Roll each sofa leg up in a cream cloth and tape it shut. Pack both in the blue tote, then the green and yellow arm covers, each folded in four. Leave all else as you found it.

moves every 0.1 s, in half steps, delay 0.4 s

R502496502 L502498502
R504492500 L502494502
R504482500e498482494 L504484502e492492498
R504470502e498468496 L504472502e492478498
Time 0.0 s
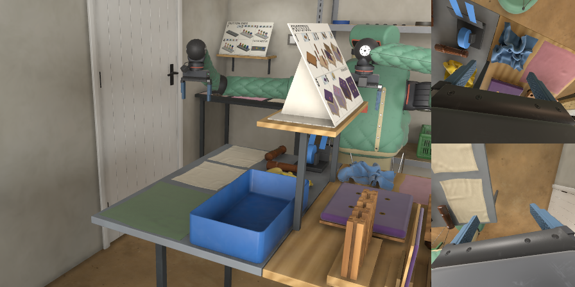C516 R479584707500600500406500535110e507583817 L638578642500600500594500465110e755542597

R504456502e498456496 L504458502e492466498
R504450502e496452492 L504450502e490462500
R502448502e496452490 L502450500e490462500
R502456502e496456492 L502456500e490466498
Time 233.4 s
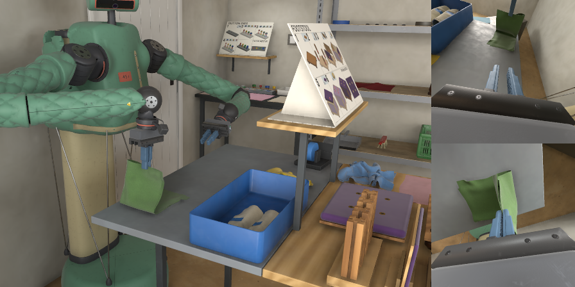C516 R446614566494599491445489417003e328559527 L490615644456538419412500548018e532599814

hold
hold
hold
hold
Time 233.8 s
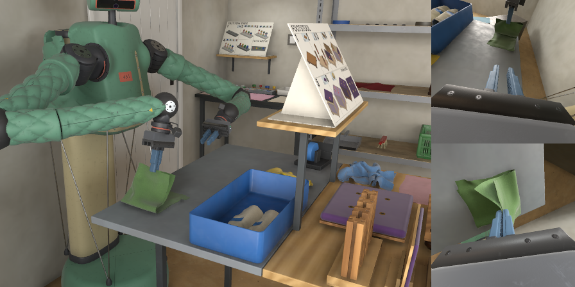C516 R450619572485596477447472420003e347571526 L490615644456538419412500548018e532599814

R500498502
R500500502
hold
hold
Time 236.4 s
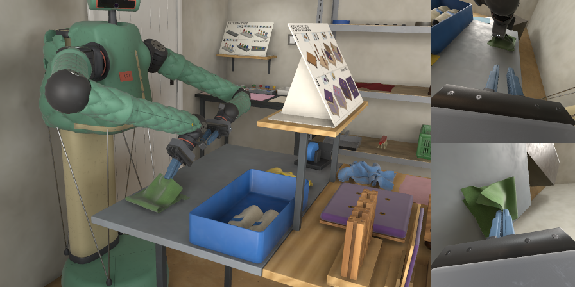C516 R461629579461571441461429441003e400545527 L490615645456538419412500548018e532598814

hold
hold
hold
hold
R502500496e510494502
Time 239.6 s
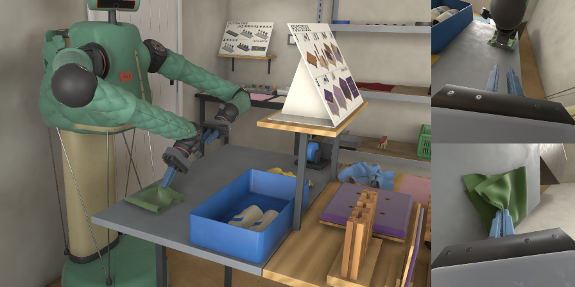C516 R457638582462573443460432439003e404541528 L490615645456538419412500548018e532599814

R506492512502500500500
R512488518504500498500
R516480528506500494500
R518472534510500492500e512488504
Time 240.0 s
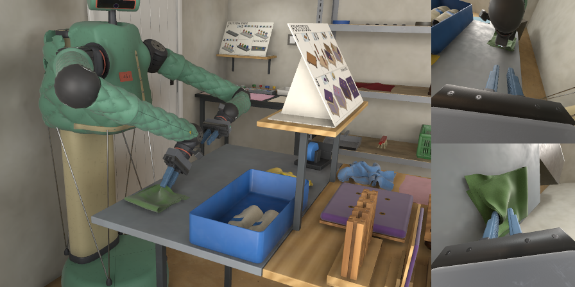C516 R457638582462572442460431440020e406541529 L490615645456538419412500547018e532599814

R518462538516500490500e498482498
R515448540522500486500e480480494
R506438532526500482500e452476485
R498436522528500480500
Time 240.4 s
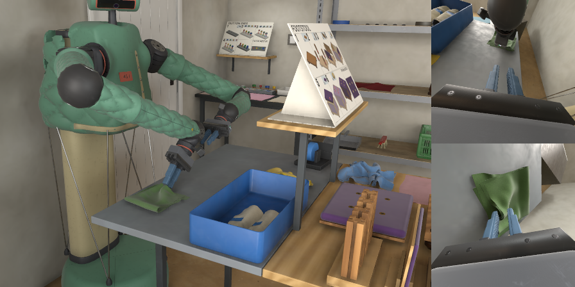C516 R460636586463574444459433438020e407541529 L490615645456538419412500547018e532599814

R494458510518500488500
R496486504506500496500
hold
hold
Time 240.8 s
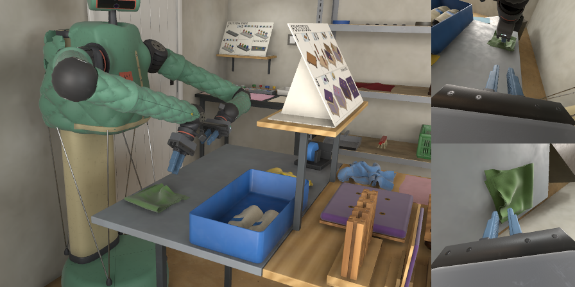C516 R463626594471585456453447429020e402536528 L490615645456538419412500548018e532598814

R500486492506500496500 L478496498500500500508
R502472482514500492503 L454496495500500498513
R502466474518500488500 L442500489504498490500
R502468470520498488500 L438502485508494482515
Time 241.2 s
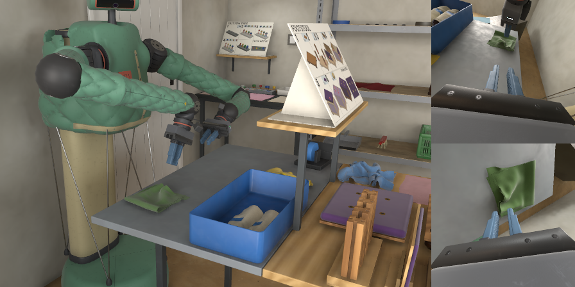C516 R463621595476590463451456425020e395534526 L490615645456538419412500547018e532598814

R506470466520498488500 L442504481512492478500
R508468462522500486503 L440506477512492476506
R511470458522500484500 L438504473512492474500e505544410
R509472454524498484500 L436504469514490472506e505544394
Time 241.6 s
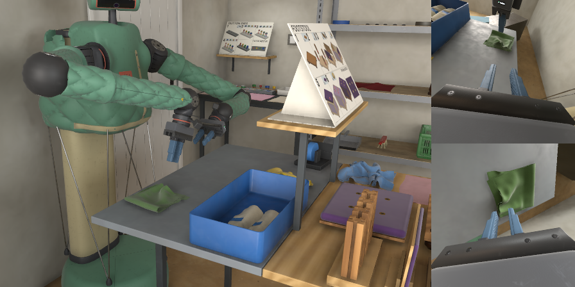C516 R463617592481594471449466421023e385533524 L483615643457540419412502547031e533600810

R509474452524498484500 L438506465514490472500e502540382
R511476448526498484500 L436506463514490472506
R511480446526498484500 L437508459516490470500
R511480444528498482504 L437508457516490468505
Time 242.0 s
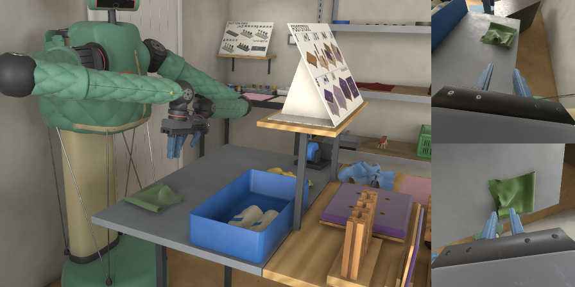C516 R465611584489598485447482417026e366534522 L472617639469552420410512543043e534608795

R511482444528498482500e452506507 L441506455516490468500
R511484442528500482506 L441508451516488468506e478498336
R511486442526500482500 L445510449516488470500e470488340
R511488442526498482500 L445510447516490470506e464478344
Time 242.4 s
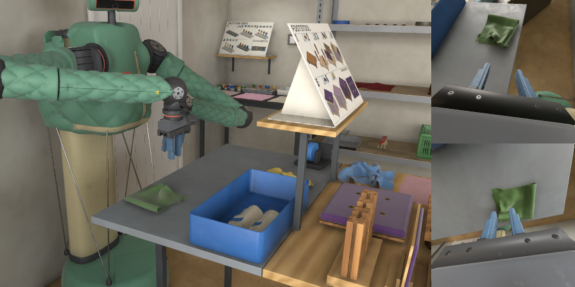C516 R468606571502600507448507415026e349537522 L456619629489567426412528538055e533617767

R511490442526498484500 L447514447516490468500e474446340
R511490442528498482500 L451514445516490468506e480406336
R511494444528498482500 L457516443516490470500e478386342
R509492444526500484504 L459518443516490472505e466384350
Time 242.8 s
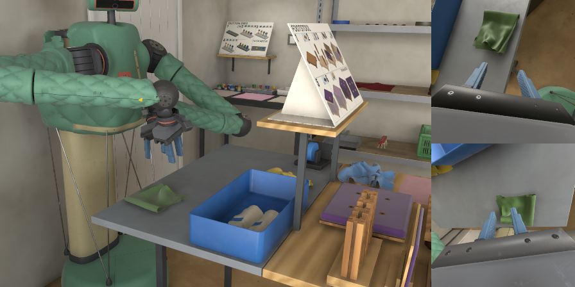C516 R470603558515595528451532419032e338538524 L444621618512575435417543535066e528617732

R509492446524500484500 L467522446514492472500e456390367
R509494448524498484505 L475526448514492474506e448394381
R509494452522498484500 L487530450514492474500e443396395
R509494452522500486500 L497536454512492478506e443410413
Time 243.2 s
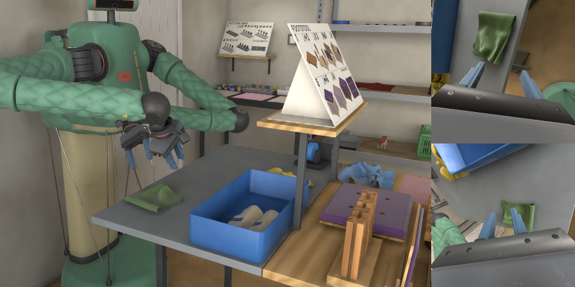C516 R473602544525584548458554427032e333540525 L433625605534577446426558536078e522600697

R507494456520500488500 L508538462508494486500e461452449
R507496460520498488503 L516540468504498494505
R508496464518498488500 L524536478
R506498468514500490500 L526530486
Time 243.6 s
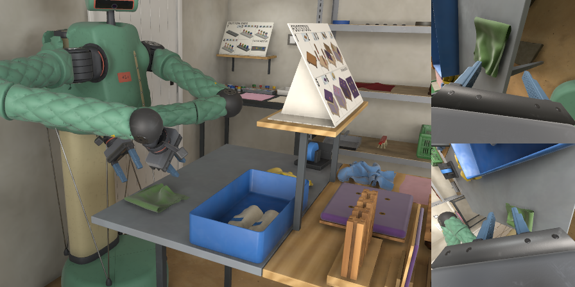C516 R475602532533570563466571438037e334542525 L428632592553573457437568538089e511576670

R502496480508500494500 L516518494
hold
hold
R498496504
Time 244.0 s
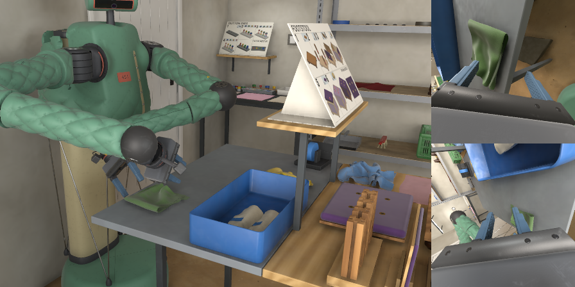C516 R477601522538557573473582450040e338544524 L431641585559571462441571539100e506570664

L500498502
hold
hold
R500496504 L500498500
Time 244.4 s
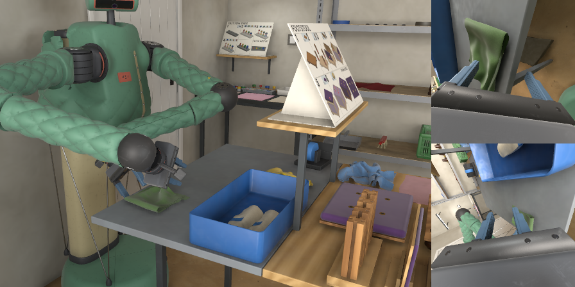C516 R477601519540553575475585453040e339545524 L434643584559571461441570539100e507571665

hold
hold
hold
L502508500
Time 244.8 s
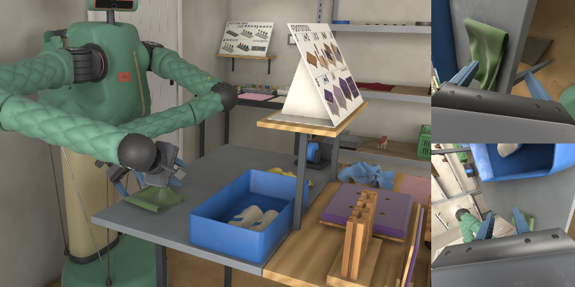C516 R477601519540553575475585453040e339545524 L434644584559571461441570539100e507571665

L506520498
L508524498498498498500
L506524498
L502522500
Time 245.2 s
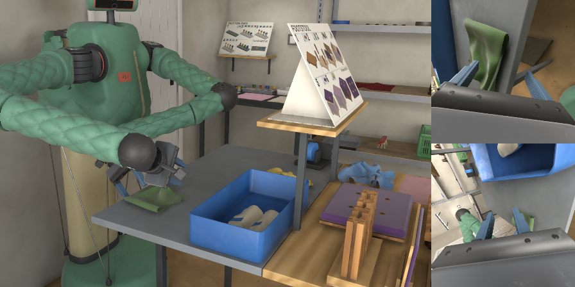C516 R477601520540553575475585453040e339545524 L434644583559571461441570539100e507571665

L500518502
L498510502
L498504504500500500495
L494500506
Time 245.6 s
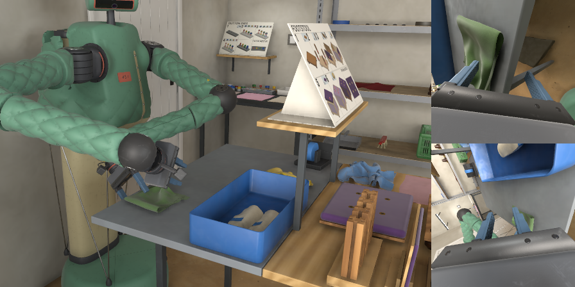C516 R477601520540553575475585453040e339545524 L435650582560570461441571538100e506573665

L492496506500500500486
L488492508
L484496512500500502489
L482492512
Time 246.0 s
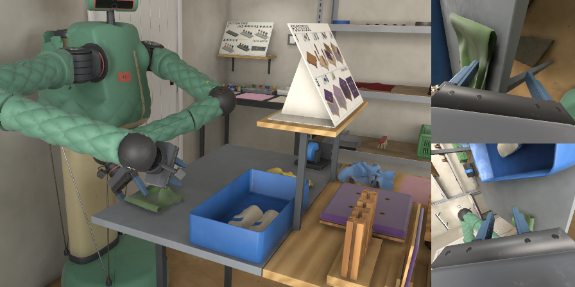C516 R477601520540553575475585453040e339545524 L435653583560570462441571538100e506575665

L482494514502502502489
L482492514
L480496514502500502493
L482494512
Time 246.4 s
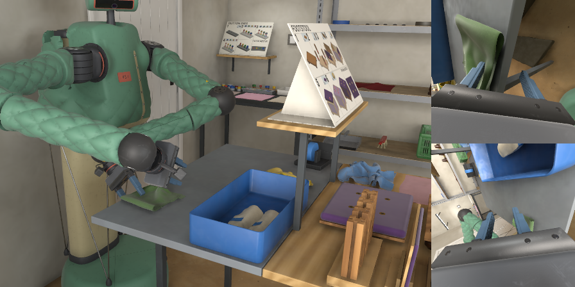C516 R477601520540553575475585453040e339545524 L433651584560570461441572538076e505575664

L486496510502500502496
L490494508
L492496506
hold
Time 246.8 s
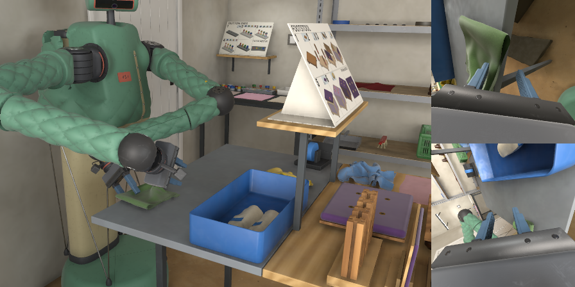C516 R477601520540553575475585453040e339545524 L429649586560570461442572538059e504575663

L498498504
hold
hold
hold
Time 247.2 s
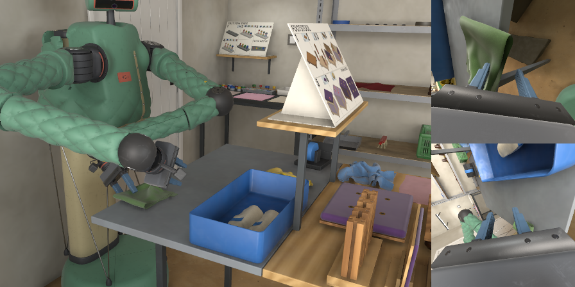C516 R477601520540553575475585453040e339545524 L427649587560570461441571539055e503575662

hold
L498496504
hold
hold
L498498502
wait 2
L502492500500500500486
L504486500500500500473
L504484500
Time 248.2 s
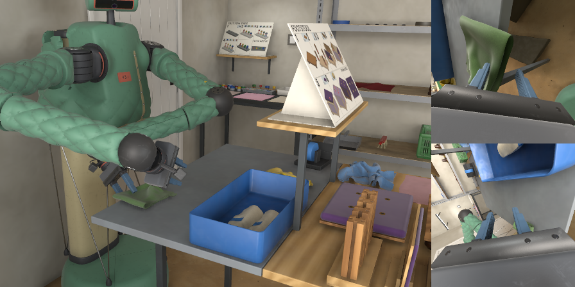C516 R477601520540553575475585453040e339545524 L427649587559571461441571539055e503575662

L502488500500500500483
L506484496
L506486498500500502492
L506482498500500502493
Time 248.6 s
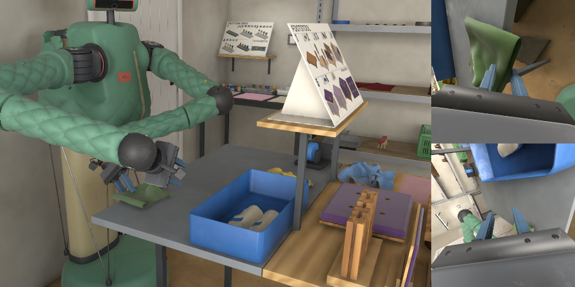C516 R477601520540553575475585453040e339545524 L428647587560570461441571539032e503574662

L504486500500500500495
L500488500
L498492502
hold
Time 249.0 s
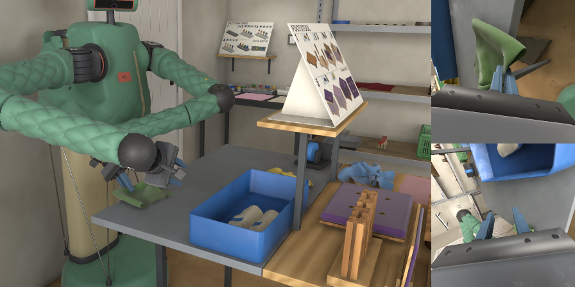C516 R477601520540553575475585453040e339545524 L429644586559570461441571539006e504572663

hold
hold
L498482504
L498464504
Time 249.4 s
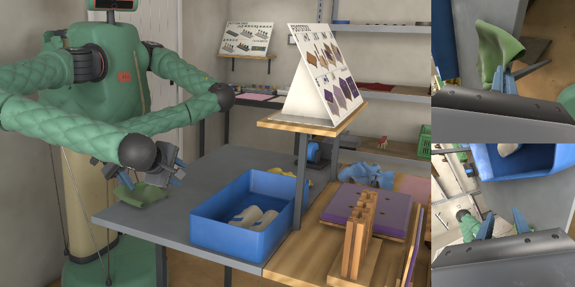C516 R477601520540553575475585453040e339545524 L429642586560570461441571539003e505571663

L500450504e506490502
L502442504e508476500
L506436504e506434490
L510428504e508416490
L518428504498498498500
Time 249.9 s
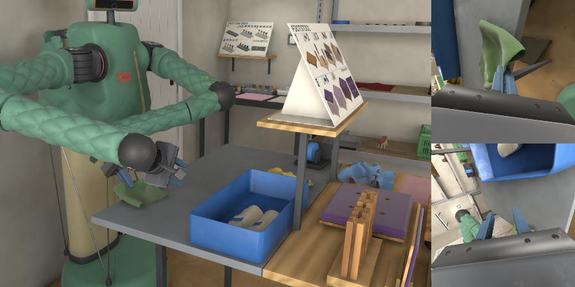C516 R477601520540553575475585453040e339545524 L429639586559570461441571539003e505570663

L528422504496498494500e512422502
L540422503496498492500e514400504
L548424501494498490500e516412512
L558432501494496490500e526444524
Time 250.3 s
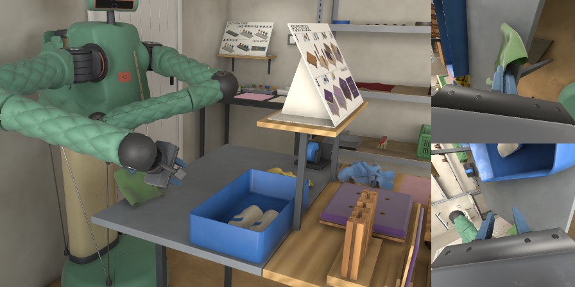C516 R477601520540553575475585453040e339545524 L430626586559570461441571539003e507557662

L568434499494496488500
L578442497492496488500e526428532
L582448497492498488500e516410530
L584456497494498488500e520428534
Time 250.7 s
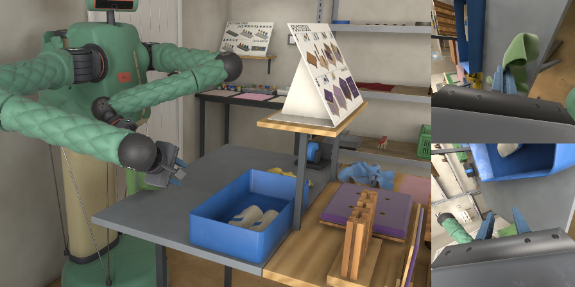C516 R477601520540553575475585453040e339545524 L439610586564566460445575535003e511539664

L584460495494496488500
L586468495492496488500
L588472493492498490500
L582478493494498490500
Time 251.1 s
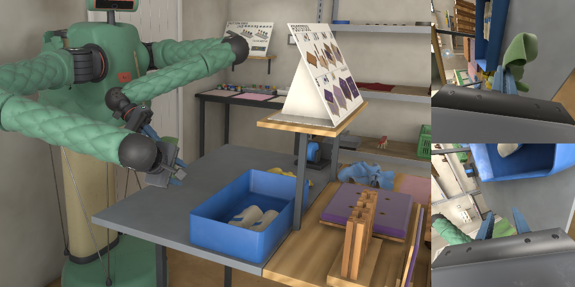C516 R477601520540553575475585453040e339545524 L455598585570558458451582530003e517522672

L580482495494498490500
L574484495494498490500
L568486495494498490500
L564490495494498492500
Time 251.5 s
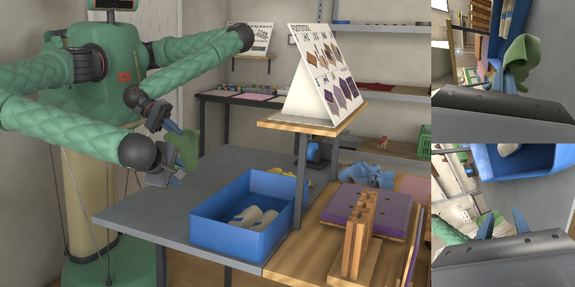C516 R477601520540553575475585453040e339545524 L474591584575550457457587525003e523513681

L556490495494498494500
L548492497496498494500
L538494498496498494500
L522494500
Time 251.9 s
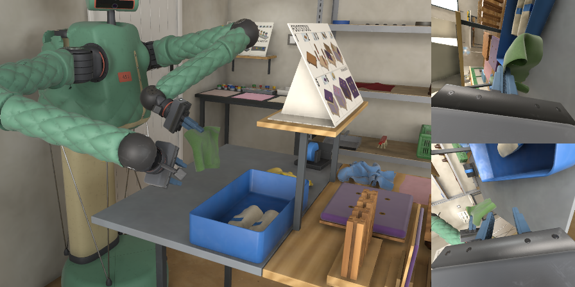C516 R477601520540553575475585453040e339545524 L491588582579543457463590521003e527510688

hold
hold
hold
hold
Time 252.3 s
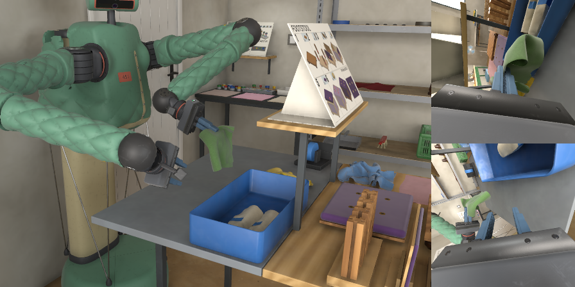C516 R477601520540553575475585453040e339545524 L502587580582538457467593518003e530509692

hold
hold
hold
hold
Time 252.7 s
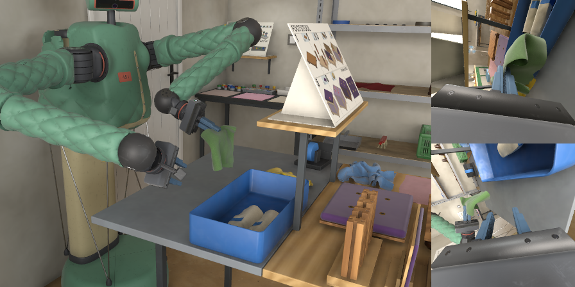C516 R477601520540553575475585453040e339545524 L503587580582537456467593517003e530509692

hold
hold
hold
hold
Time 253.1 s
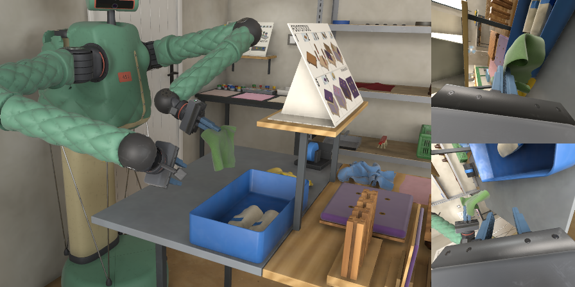C516 R477601520540553575475585453040e339545524 L503587580582537456467593517003e530509692

hold
hold
hold
hold
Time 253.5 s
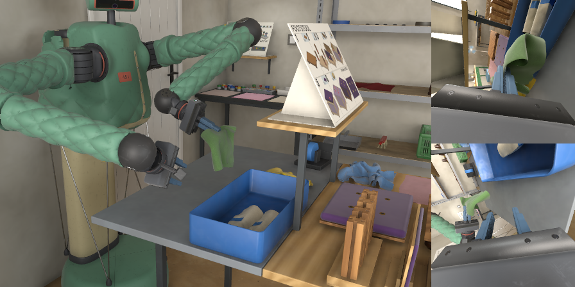C516 R477601520540553575475585453040e339545524 L503587580582537456467593517003e530509692

hold
hold
L514492496500502498500
L532486486498502496500
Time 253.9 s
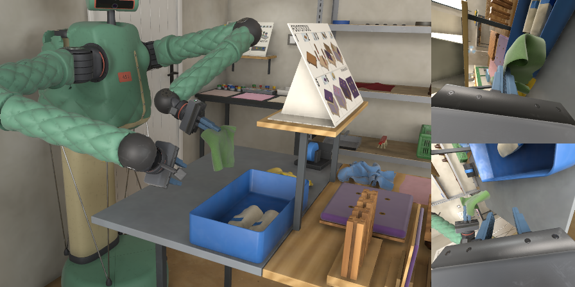C516 R477601520540553575475585453040e339545524 L503587580582537456467593517003e530509692

L548482479496500494500
L556484473496500492500e496502494
L564488469494500492500e496506492
L566494467494502492500
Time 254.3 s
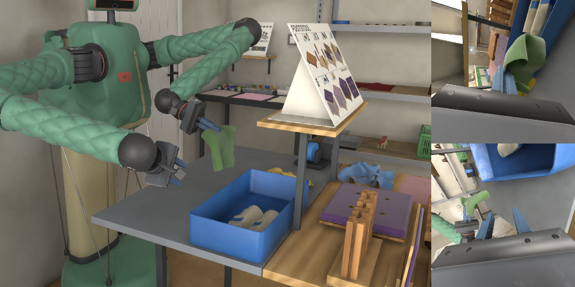C516 R477601520540553575475585453040e339545524 L504587580582537456467593518003e530509692

L570504465496502492500
L572514463
L570526463498500498500
L570538465
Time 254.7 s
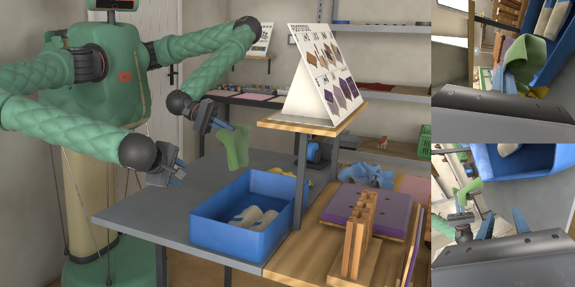C516 R477601520540553575475585453040e339545524 L516584573584532455472595515003e530507693

L566546467502500504500e498550480
L562550469506500510500e498550482
L554556471508502516500e498552482
L546558477510502522500
